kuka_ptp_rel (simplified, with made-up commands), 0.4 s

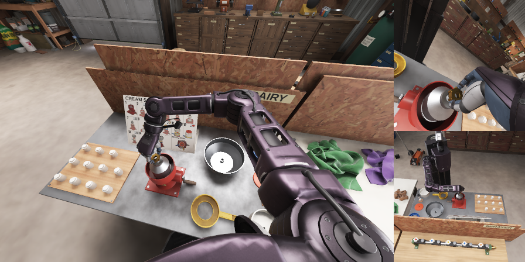R joints 82 20 -92 89 118 -71 -72, 407 52 227, 0 0 -100, -70 71 0, 15, tips 13 19 105, 13 56 105, 5 38 53, -9 36 47, -18 35 43. Torso joints 692. Base. Head -18 50. Camera 125 -25 679, 61 -20 -77, -31 -95 0

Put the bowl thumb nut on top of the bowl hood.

PTP_REL {A1 1.04, A2 -0.25, A3 -3.00, A4 -0.41, A5 1.56, A6 2.20, A7 -1.55}
GRIP(0.4)
SET_torso({t1 0.8})
